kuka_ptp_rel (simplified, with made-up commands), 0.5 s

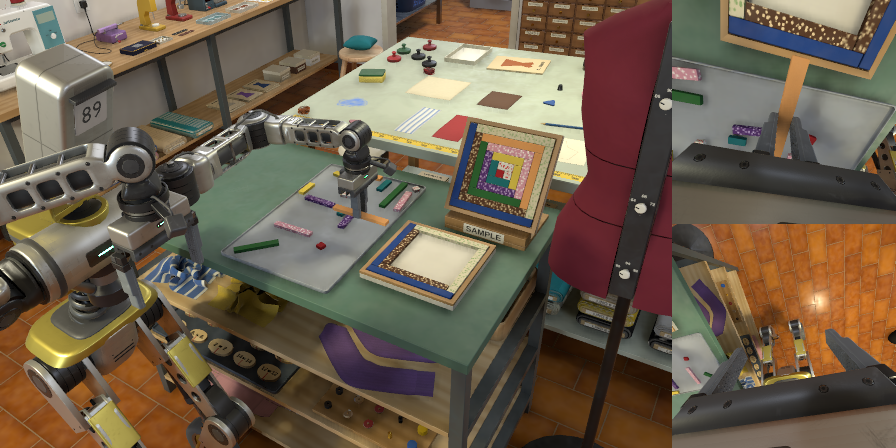R joints 150 17 -119 79 -35 98 -130, 394 -86 369, 0 0 -100, 0 -100 0, 110. L joints 90 98 -85 94 91 -95 -3, 315 553 95, 0 -1 -100, 0 -100 1, 18. Torso joints 321. Base. Camera 1045 -502 927, -50 66 -56, 82 56 -8

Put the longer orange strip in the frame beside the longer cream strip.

L: PTP_REL {A1 -0.54, A2 -20.57, A3 2.45, A4 -31.91, A5 -4.08, A6 -1.09, A7 -12.06}
L: GRIP(0.5)
